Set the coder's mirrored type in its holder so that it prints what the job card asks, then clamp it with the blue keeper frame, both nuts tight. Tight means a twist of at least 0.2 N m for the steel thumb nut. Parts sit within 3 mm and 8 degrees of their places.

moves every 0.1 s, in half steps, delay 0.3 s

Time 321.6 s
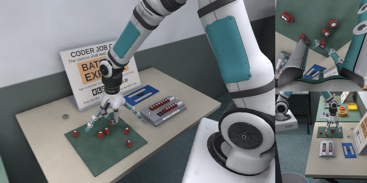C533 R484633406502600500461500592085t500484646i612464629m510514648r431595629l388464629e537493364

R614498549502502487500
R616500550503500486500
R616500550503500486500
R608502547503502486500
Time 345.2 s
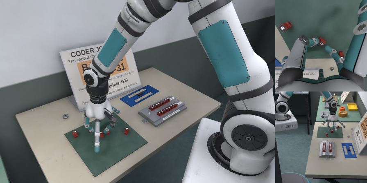C533 R470640394500600500403500524091t500477647i612464629m512516647r431595629l388464629e526498362

hold
hold
Rt500503500m499499500
hold
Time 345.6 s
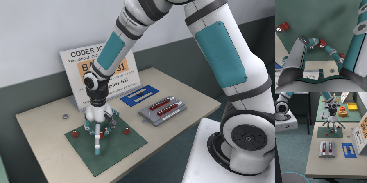C533 R470642394500600500403500524091t500477647i612464629m512516647r431595629l388464629e524499363

hold
Rt500503500m499499500
Rm499499500
R502500501t500503500m499499500
Rm499498500
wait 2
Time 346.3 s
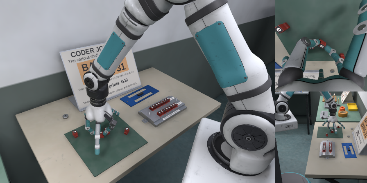C533 R470642394500600500403500524086t500482647i612464629m511515647r431595629l388464629e524499363

Rt500502499
R502494501
R502476501t500502498
R506458501500496500500
R521456503500480500500
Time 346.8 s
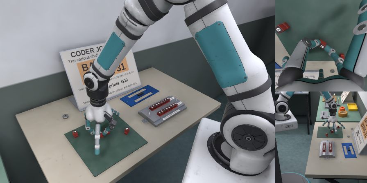C533 R470642394500600500403500524085t500483647i612464629m510514648r431595629l388464629e524499363

R534468508500462500500t500500501
R550482511499444502500t500501500
R560490514499432502500t500502500
R564494514498426499500
